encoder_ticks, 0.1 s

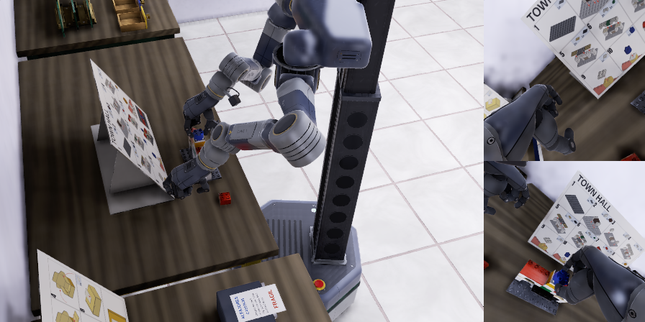R joints -19 24 -45 109 -10 -98 43, 352 96 133, 2 0 -100, 94 34 2, 15, tips 16 26 124, 16 66 125, 7 45 63, -10 43 56, -22 41 51. L joints 85 97 -131 127 20 -42 91, 361 321 103, 0 0 -100, -98 -18 0, 34, tips 15 -13 110, 15 -81 111, 6 -43 74, -10 -40 66, -21 -39 60. Torso joints 573. Base. Camera 178 1380 1243, 2 -72 -69, -100 -4 1
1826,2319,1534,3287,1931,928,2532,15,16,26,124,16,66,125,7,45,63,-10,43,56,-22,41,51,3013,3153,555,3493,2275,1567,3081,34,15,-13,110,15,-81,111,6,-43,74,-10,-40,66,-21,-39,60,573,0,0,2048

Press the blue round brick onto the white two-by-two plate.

1826,2318,1535,3286,1933,924,2531,15,16,25,124,16,68,125,7,44,63,-10,43,56,-21,41,52,3012,3156,557,3494,2278,1567,3081,35,15,-13,110,15,-81,111,6,-44,74,-10,-40,65,-21,-39,60,572,0,0,2048
